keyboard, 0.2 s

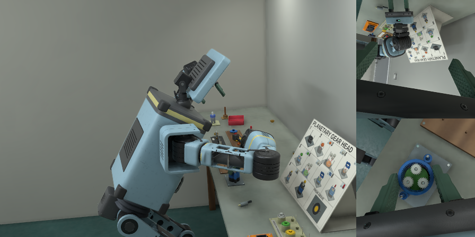R 198 788 1734, -39 85 36, 69 1 73, 51. L 135 492 1965, 45 62 -65, 87 -12 49, 110. Base. Camera 1645, -2 29 96, 100 8 0

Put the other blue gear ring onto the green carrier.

R> z15
